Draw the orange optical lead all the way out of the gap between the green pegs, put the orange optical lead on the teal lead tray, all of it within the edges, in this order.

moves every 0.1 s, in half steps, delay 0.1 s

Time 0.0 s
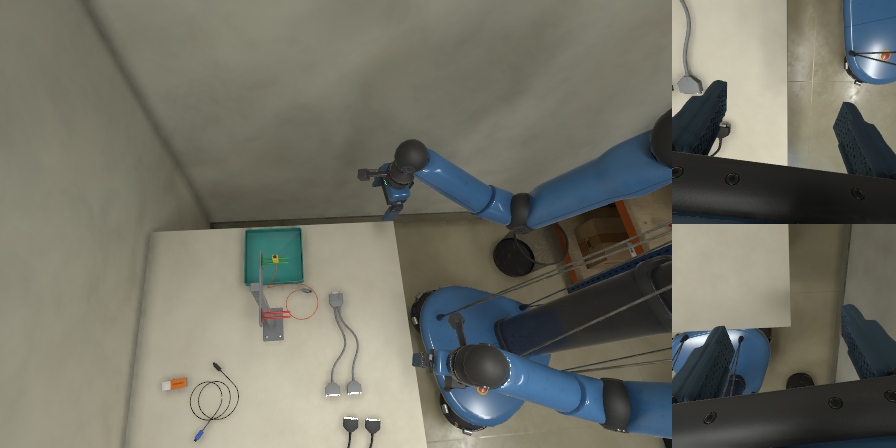C566 R544738373489599503478495598094e624706351 L571738268493599509599508488094e649705246

hold
R498494497501496502500
R497488492501488504496
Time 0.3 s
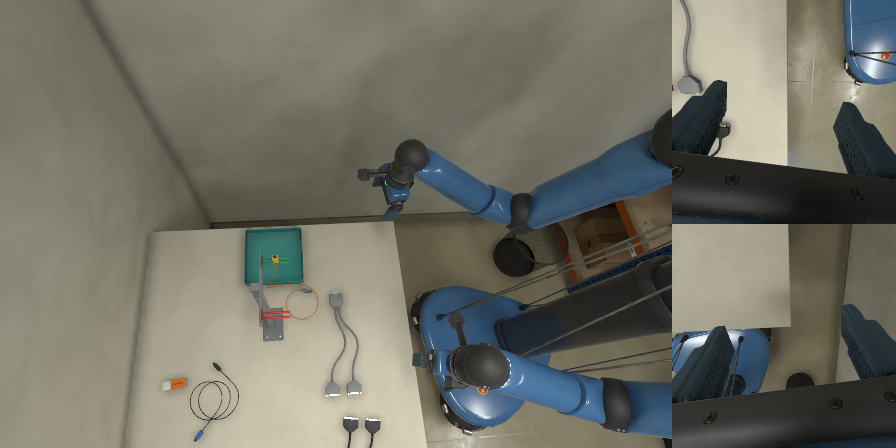C566 R544738373489599503478495597094e624706351 L571738268493599509599508488094e649705246

R491476484502474509500
R484460475505460514497
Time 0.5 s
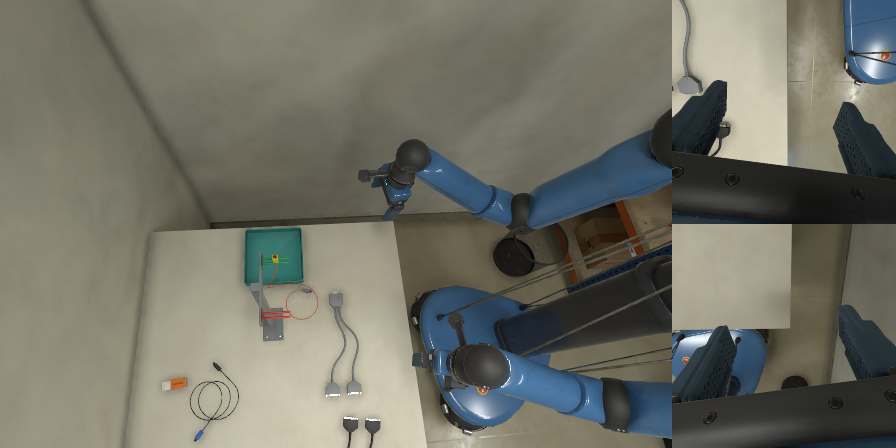C566 R544737372486599502472494596090e624706351 L571739268493599509599508488094e649705246

R476446468508448517500
R473438460510438520497
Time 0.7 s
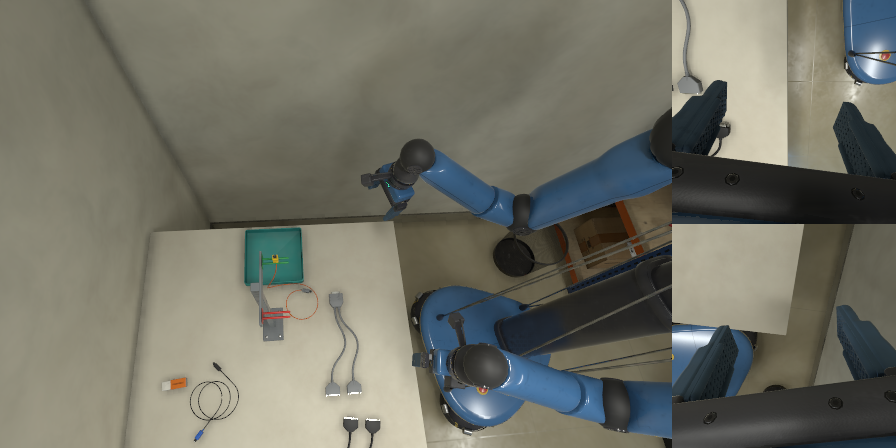C566 R542733370482598502461491592087e624706350 L571739268493599509599508488094e649705246

R469434456514434522500
R468434457518434521496
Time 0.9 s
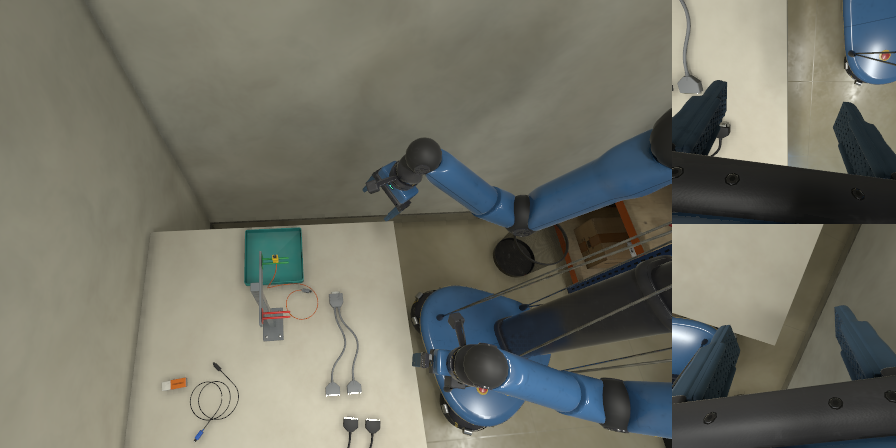C566 R539726365474597501442484579084e623706349 L571739268493599509599508488094e649705246

R466434455520434520500
R467434452522434519496
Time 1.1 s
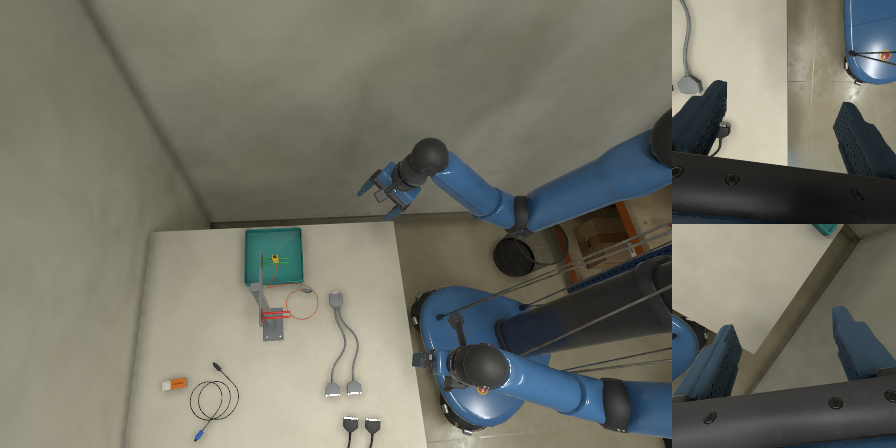C566 R534717359465593500422471555080e622706349 L571739267493599509599508488094e649705246

R465432454526436518500
R465434454528436517496
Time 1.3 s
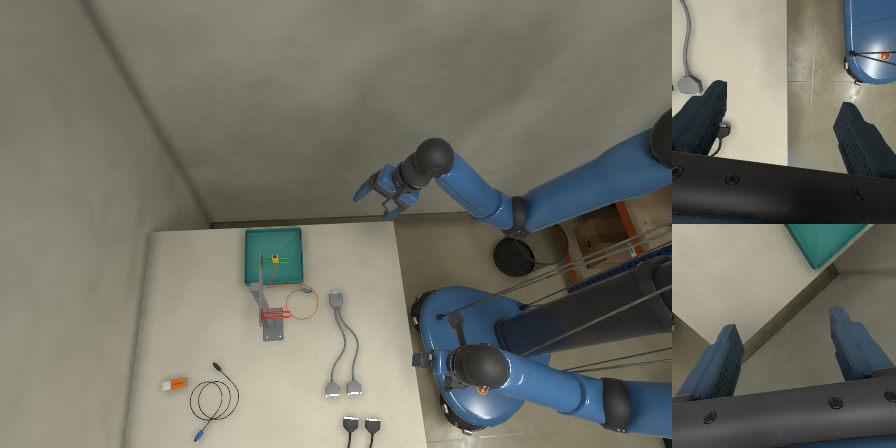C566 R531710354458591498414461531076e619705348 L571739268493599509599508488094e649705246

R464434452530436517500
R463434450532438516495
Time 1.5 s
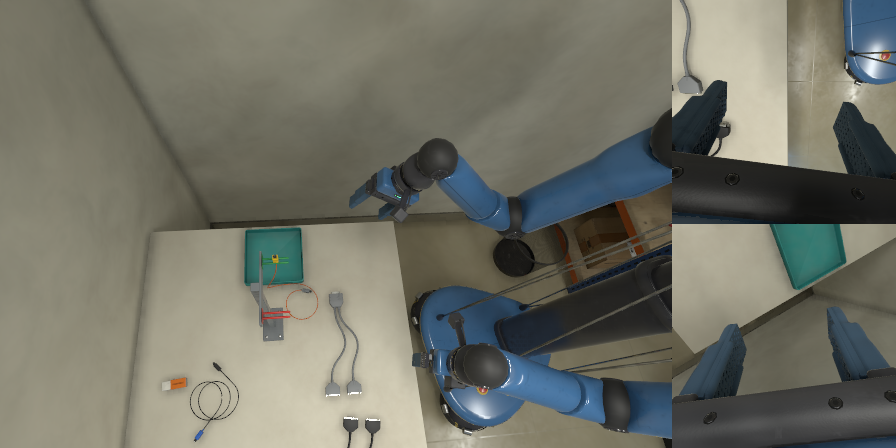C566 R528704350454589498412455512072e615703347 L571739268493599509599508488094e649705246

R462434449534438515500
R462434449535440514495
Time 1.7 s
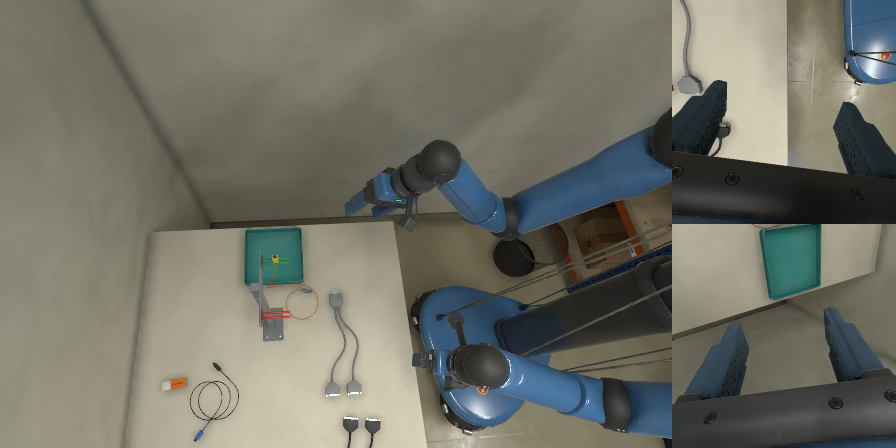C566 R524697345449586497415450485067e611702345 L571739268493599509599508488094e649705246

R460438447537440512500
R459440446538440511495
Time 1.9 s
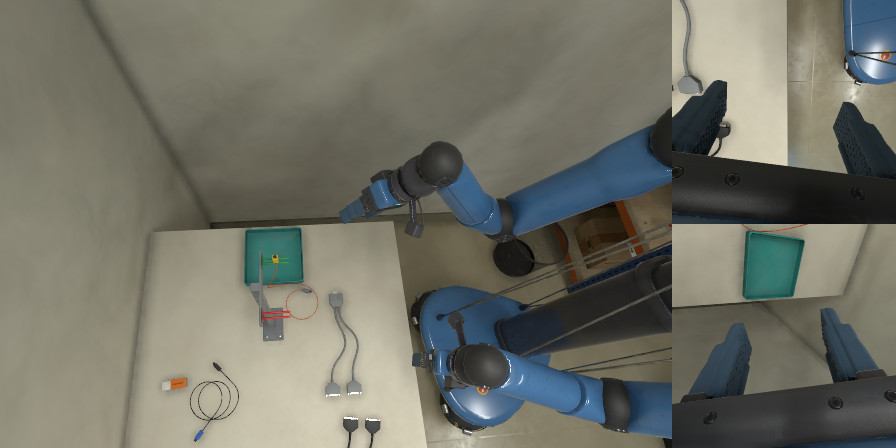C566 R519689339446584496424449459062e605699343 L571739268493599509599508488094e649705246

R458440444540440510500
R457442442540442510493
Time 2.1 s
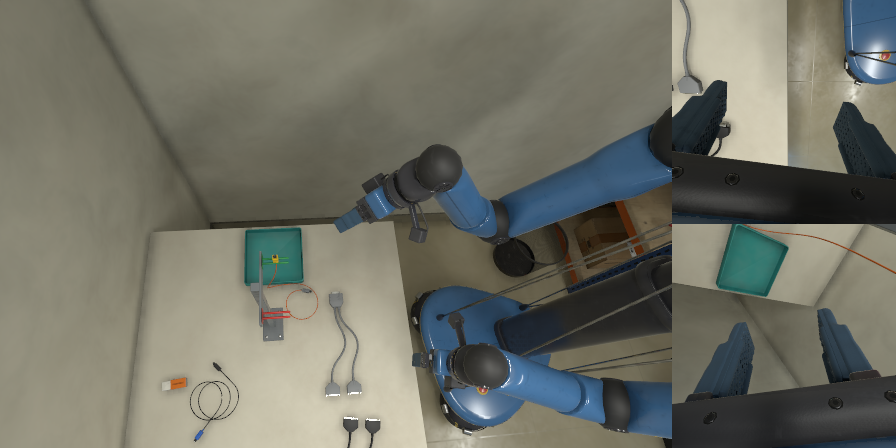C566 R515683333443582496439454436057e600696340 L571739268493599509599508488094e649705246

R454446442542442509500
R453448440542442506494
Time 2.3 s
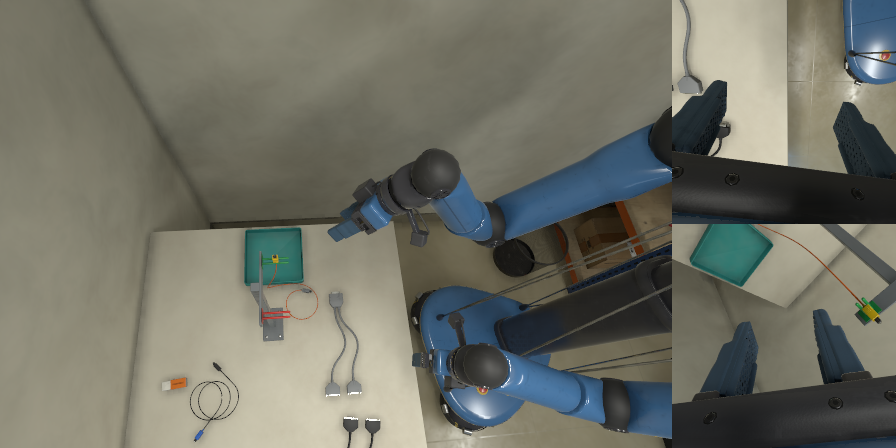C566 R509675325441580495462467414050e594691336 L571739268493599509599508488094e649705246

R454456445540446503500
R457466450536452501500
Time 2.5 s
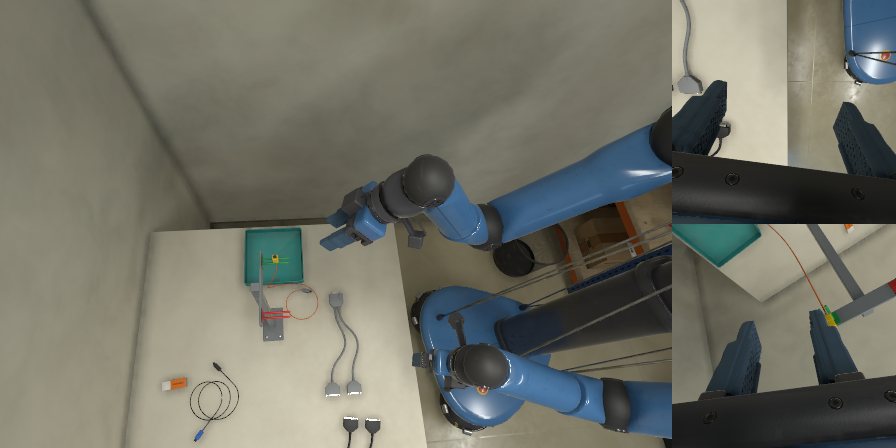C566 R503670318441580495482481403044e588686332 L571739267493599509599508488094e649705246

R466476461528462501500
R478486474518476501500
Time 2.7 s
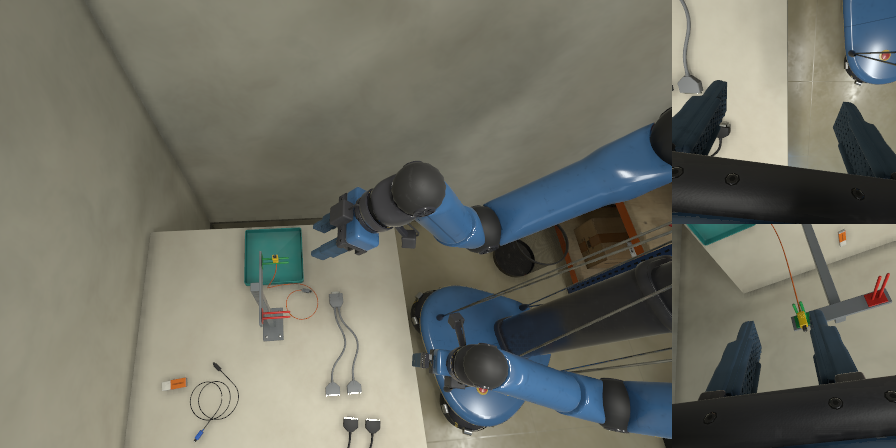C566 R499666313441581496499494400044e584681329 L571739267493599509599508488094e649705246

R489494488508488501500
hold
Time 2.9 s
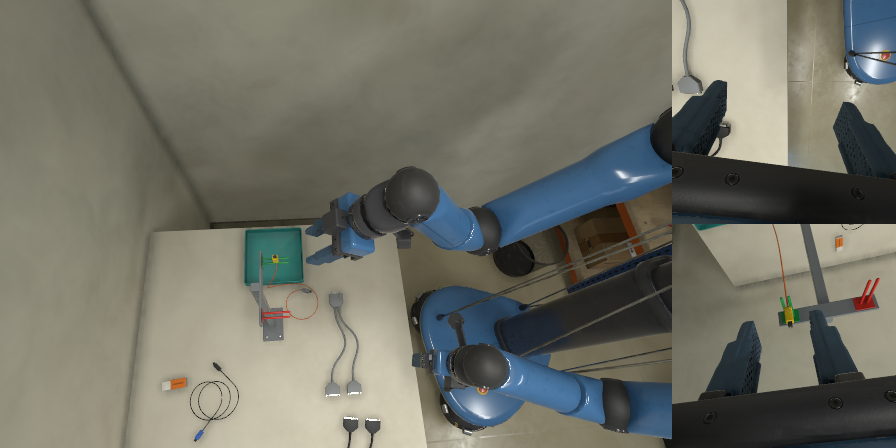C566 R496665311442581496506500400044e582679327 L571739267493599509599508488094e649705246

hold
hold
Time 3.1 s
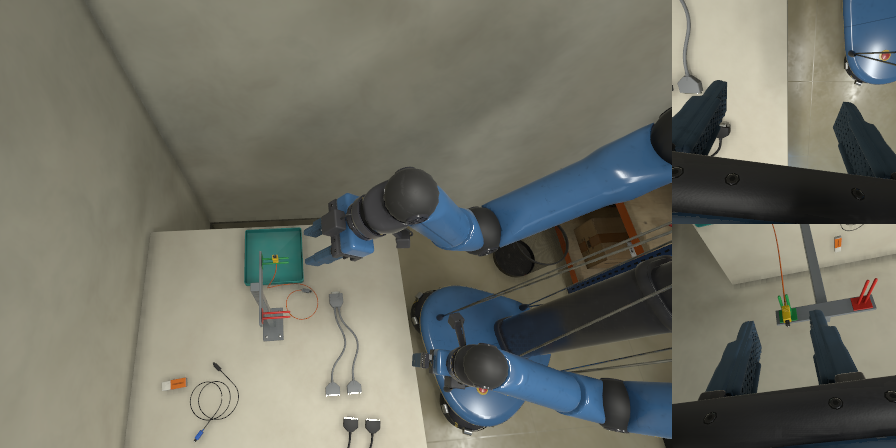C566 R496665311441581496507500400044e581678326 L571739267493599509599508488094e649705246

hold
R492504499500500500496
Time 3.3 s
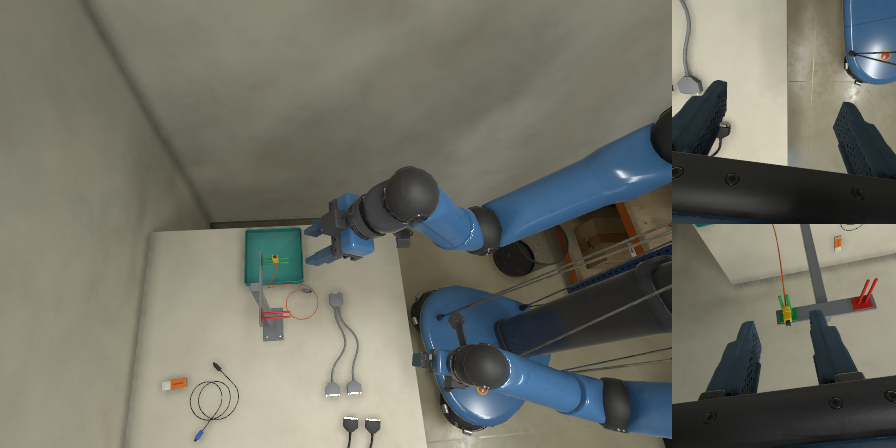C566 R496665311441581496507500400044e582678327 L571739268493599509599508488094e649705246

R480508497500500500491
R464516499
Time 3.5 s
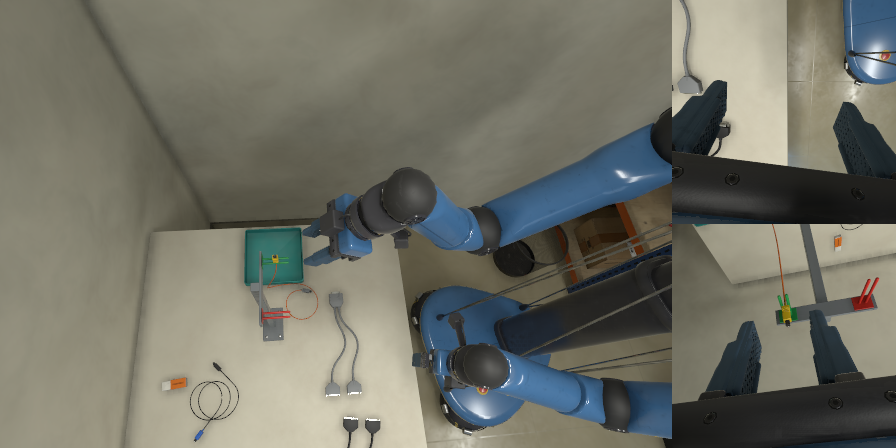C566 R495666311441581496507500400044e581678327 L571739267493599509599508488094e649705246

R452522499500500500486
R449528498
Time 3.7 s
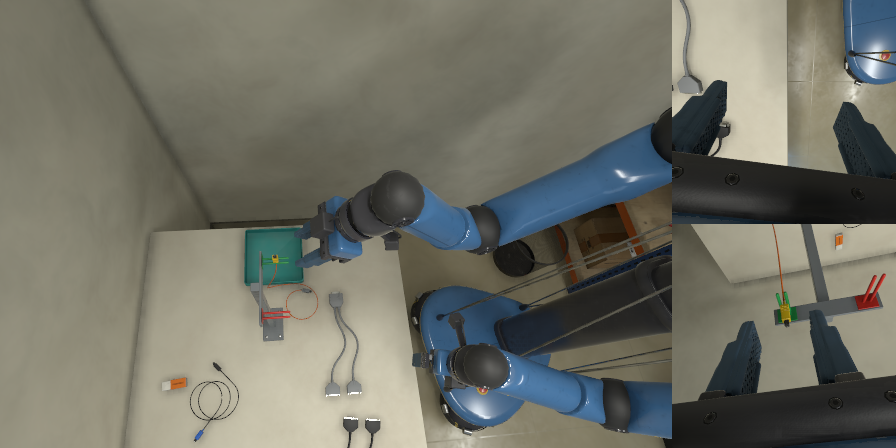C566 R490668310442581496507500400039e580677327 L571739267493599509599508488094e649705246

R453530498500500500496
R463528498
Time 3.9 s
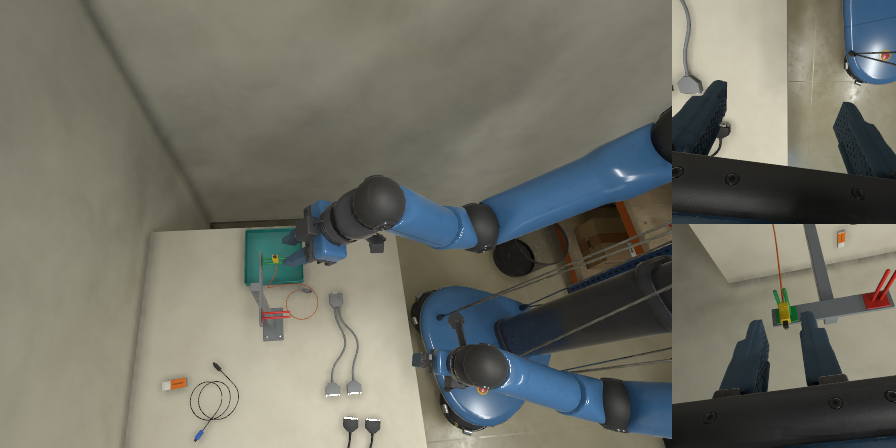C566 R486671310442581496507500400030e579675327 L571739268493599509599508488094e649705246

R473524498
R482522499
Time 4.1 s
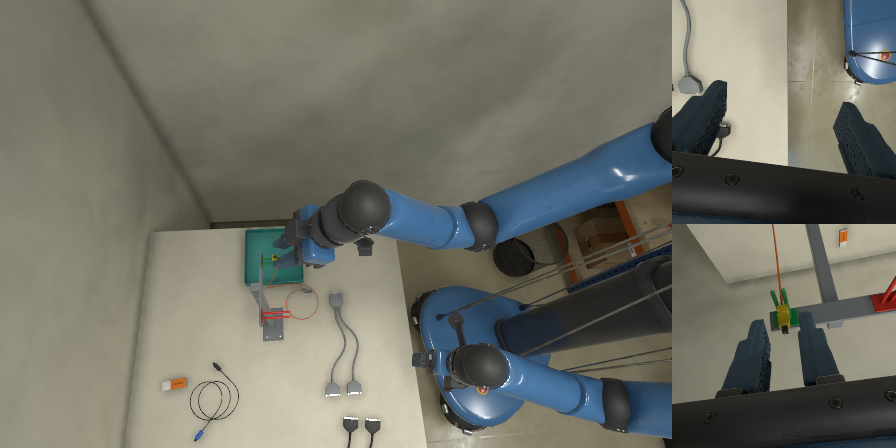C566 R481675310442581496507500400028e578674327 L571739267493599509599508488094e649705246

R487518500
R493510500
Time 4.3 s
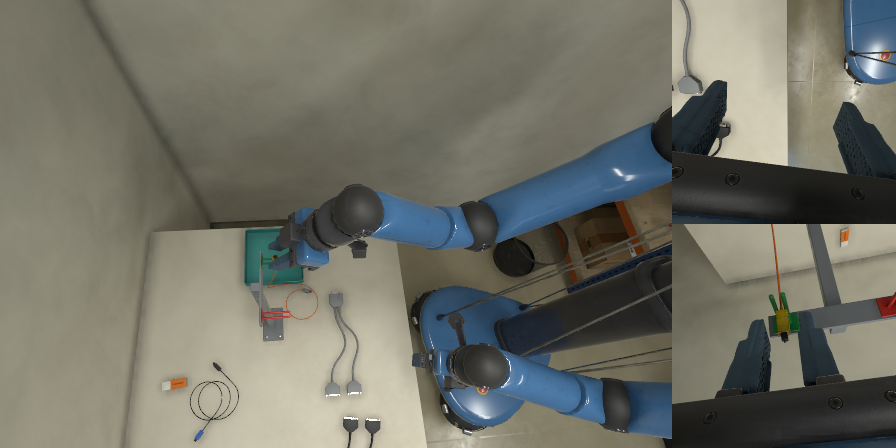C566 R479677310442581496507500400028e578674327 L571739267493599509599508488094e649705246

R497502500500500500497
hold
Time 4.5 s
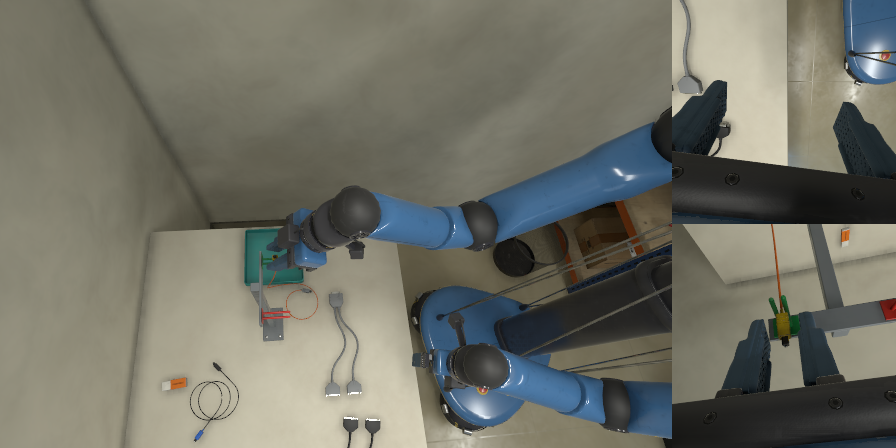C566 R478678310442581496507500400028e578674327 L571739267493599509599508488094e649705246

R502498499500500500472
hold
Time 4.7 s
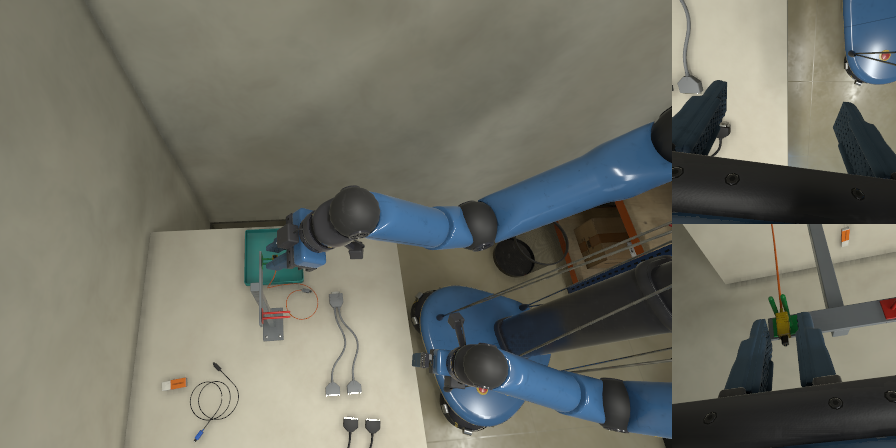C566 R478678310442581496507500400018e578674327 L571739268493599509599508488094e649705246

hold
hold
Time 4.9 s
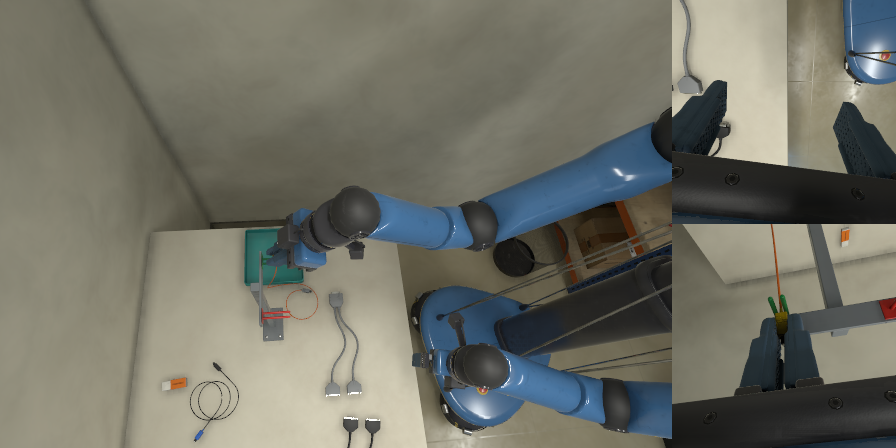C566 R478678310442581496507500400009e578674327 L571739267493599509599508488094e649705246

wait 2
R511496502
R524494502 L500498500
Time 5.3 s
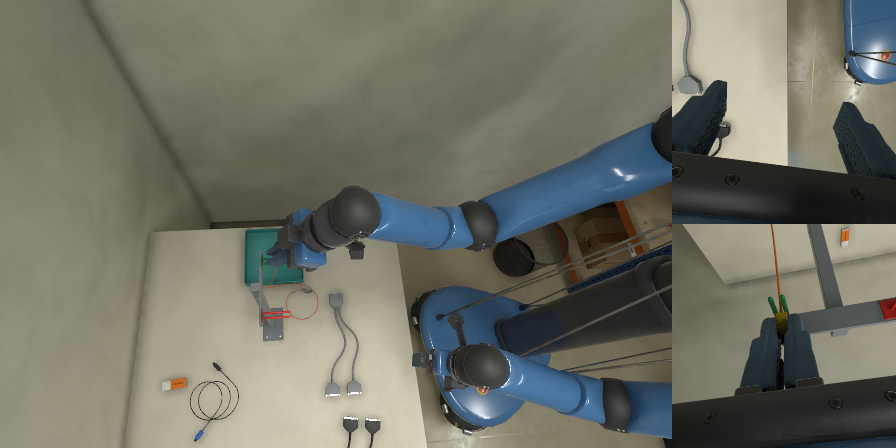C566 R479678310442581496507500400009e578674327 L571739267493599509599508488094e649705246

R540490503
R549484506498500501500
